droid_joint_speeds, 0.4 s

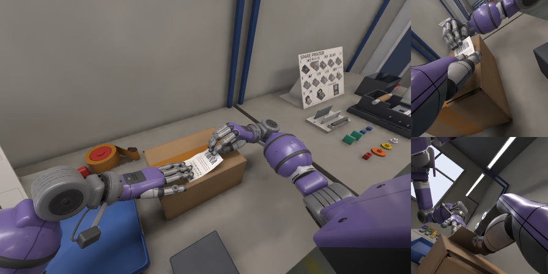R joints 43 35 3 74 136 -99 -83, 438 -227 156, 2 91 -42, 1 42 91, 0, tips 15 41 124, 20 52 125, 4 53 125, -12 49 121. L joints 65 31 -52 117 67 -65 -17, 409 -46 93, 4 -21 -98, -17 96 -21, 30, tips 55 -104 74, 26 -143 97, 4 -154 102, -18 -145 97. Torso joints 432. Base. Head -29 41. Camera 160 -41 503, 66 -36 -65, -48 -88 0

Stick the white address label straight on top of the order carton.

[0.00, 0.00, 0.00, -0.01, 0.00, 0.00, 0.00, 1.00, 0.000, 0.000, 0.000, 0.000, 0.000, 0.000, 0.000, 0.000, 0.000, 0.000, 0.000, 0.000, -0.03, 0.00, -0.01, -0.02, -0.01, 0.03, -0.03, 0.68, 0.000, 0.000, 0.000, 0.000, 0.000, 0.000, 0.000, -0.004, -0.005, 0.000, 0.000, 0.000, 0.000, 0.000, 0.000, 0.000, 0.00, 0.00]
